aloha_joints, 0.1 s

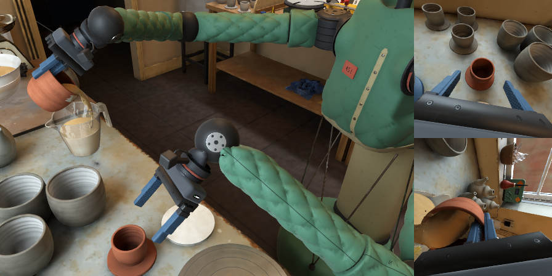R joints 88 33 -71 84 -141 70 -50, 1069 -170 254, 86 -3 -51, 51 22 84, 8. L joints 56 36 -40 106 -150 90 44, 922 242 94, 73 6 -68, 8 -100 0, 96. Torso joints 575. Base. Camera 1007 713 629, -33 -74 -58, -91 40 1
[0.969, 0.632, -0.696, 1.851, -2.625, 1.567, 0.775, 0.87, 1.535, 0.572, -1.232, 1.468, -2.460, 1.220, -0.871, 0.07, 0.575, 0.000, 0.000, 0.000]

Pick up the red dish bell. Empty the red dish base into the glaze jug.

[0.974, 0.631, -0.695, 1.850, -2.622, 1.571, 0.774, 0.87, 1.474, 0.597, -1.130, 1.477, -2.367, 1.107, -0.732, 0.00, 0.570, 0.000, 0.000, 0.000]
